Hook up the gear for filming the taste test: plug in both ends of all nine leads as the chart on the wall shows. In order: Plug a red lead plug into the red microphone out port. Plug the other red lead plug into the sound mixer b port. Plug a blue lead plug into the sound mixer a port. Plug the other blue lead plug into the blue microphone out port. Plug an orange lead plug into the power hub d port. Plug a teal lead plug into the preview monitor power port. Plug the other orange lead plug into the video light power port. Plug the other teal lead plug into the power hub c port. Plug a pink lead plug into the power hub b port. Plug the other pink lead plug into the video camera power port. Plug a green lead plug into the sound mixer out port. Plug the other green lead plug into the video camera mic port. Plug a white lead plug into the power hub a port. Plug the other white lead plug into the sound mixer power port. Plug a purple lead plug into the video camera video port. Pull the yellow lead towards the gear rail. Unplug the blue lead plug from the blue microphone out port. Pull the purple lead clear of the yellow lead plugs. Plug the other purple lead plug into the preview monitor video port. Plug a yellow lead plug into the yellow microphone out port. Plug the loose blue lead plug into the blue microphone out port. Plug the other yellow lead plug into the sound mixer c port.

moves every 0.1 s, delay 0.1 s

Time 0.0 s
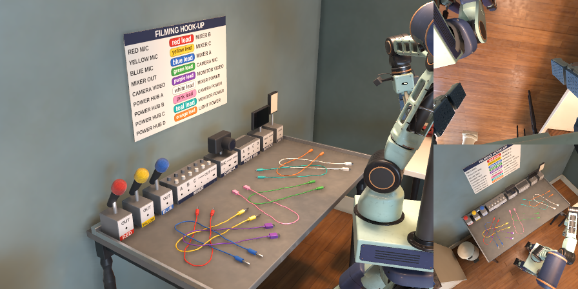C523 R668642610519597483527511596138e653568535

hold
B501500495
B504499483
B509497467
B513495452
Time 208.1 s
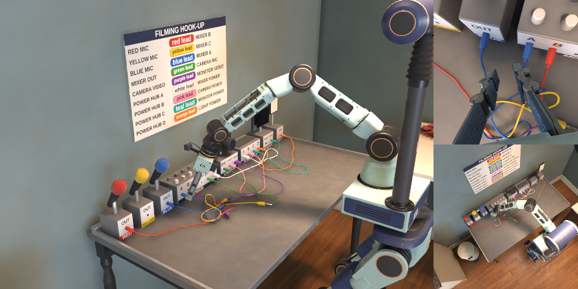C523 R466708617459590511528501596028e570602619

R467488487504529507500
R471488490504524506500
R481494495503515503500
R490499498502508502500
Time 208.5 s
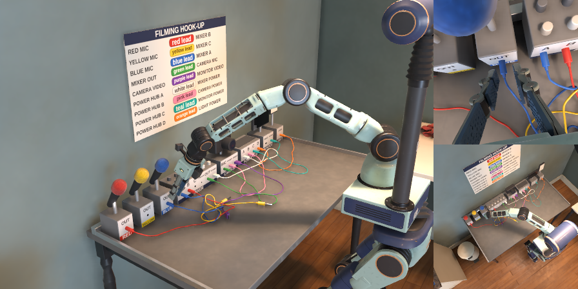C523 R455704612459587529559500581028e563610602

hold
R499501499
hold
hold
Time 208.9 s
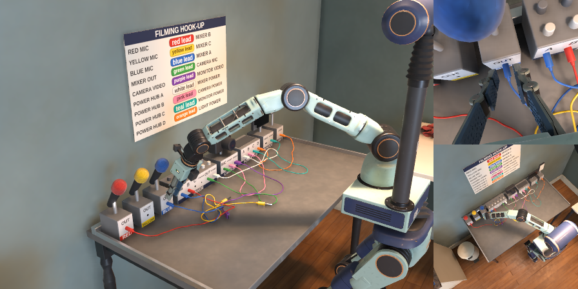C523 R454704612459586531561500579028e562611601

hold
R498506502e498505505
R496512503
R496517504
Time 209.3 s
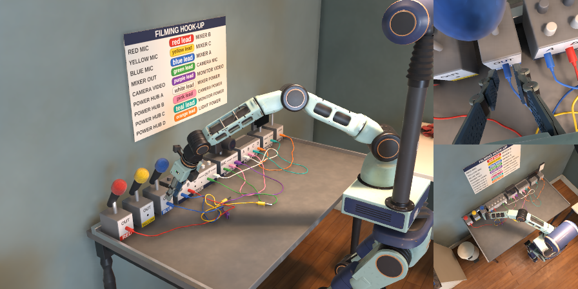C523 R453707613459586531561500579028e561613602

R496517502
R497516502
R498513501
R499507500
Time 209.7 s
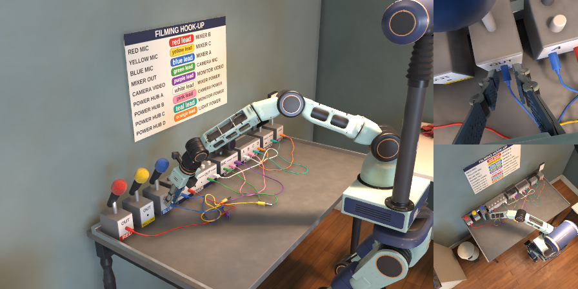C523 R451714614459586531561500579028e559618602

hold
hold
R500500500499500500472
hold
R500500501
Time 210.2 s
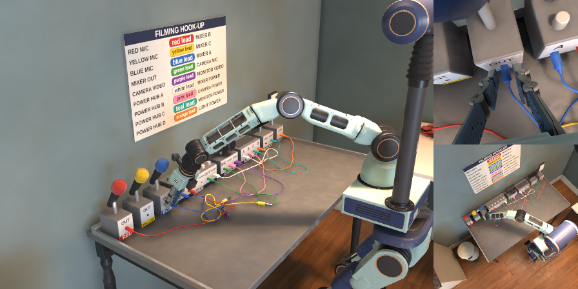C523 R451714614459586530561501579022e559618602

hold
hold
hold
hold
